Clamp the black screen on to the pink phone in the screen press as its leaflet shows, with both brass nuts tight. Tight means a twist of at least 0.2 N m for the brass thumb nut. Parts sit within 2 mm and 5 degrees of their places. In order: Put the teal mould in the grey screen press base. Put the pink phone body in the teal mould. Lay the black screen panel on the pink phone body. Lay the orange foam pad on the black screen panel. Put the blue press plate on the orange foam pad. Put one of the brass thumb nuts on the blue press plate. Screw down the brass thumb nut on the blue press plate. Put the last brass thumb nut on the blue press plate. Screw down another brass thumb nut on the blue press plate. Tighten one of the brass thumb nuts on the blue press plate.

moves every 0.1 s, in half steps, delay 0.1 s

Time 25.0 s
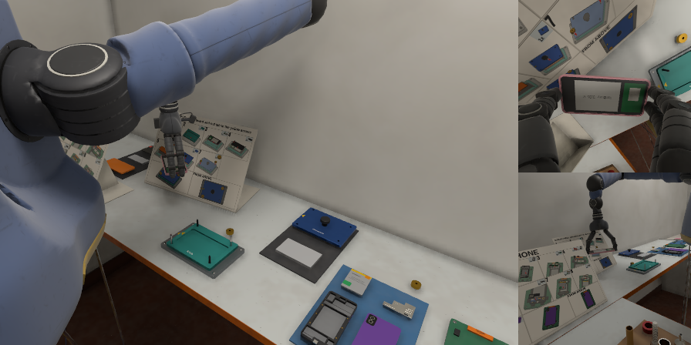C528 R431633513500600498532498405144t500416678i515582679m485582679e524505481

B455511436
B452512433
B453512435
B458510442
B467508454
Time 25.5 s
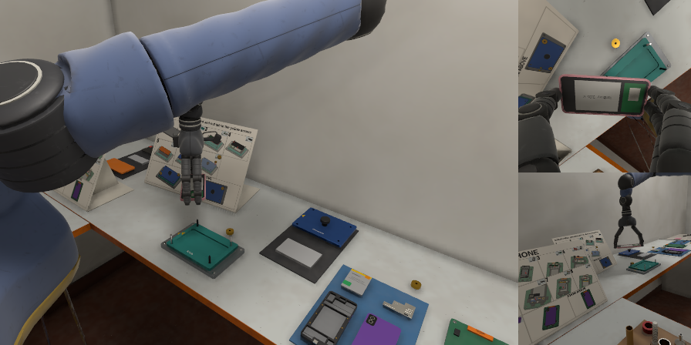C528 R454631472500600499511499401144t500416678i515582679m485582679e539505422

B478505470
B490502486
hold
hold
hold
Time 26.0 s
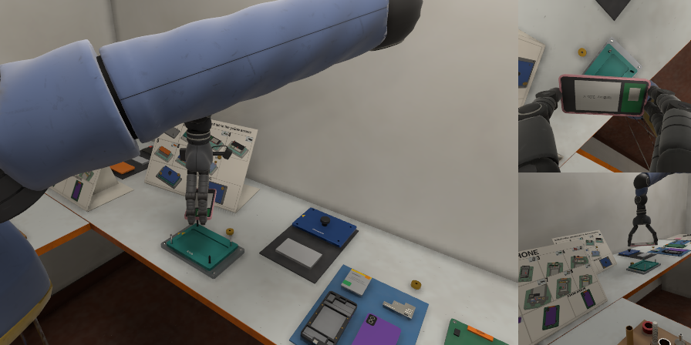C528 R462632454500600499501499400144t500416678i515582679m485582679e541505396

hold
hold
hold
hold
R498498499500502500500
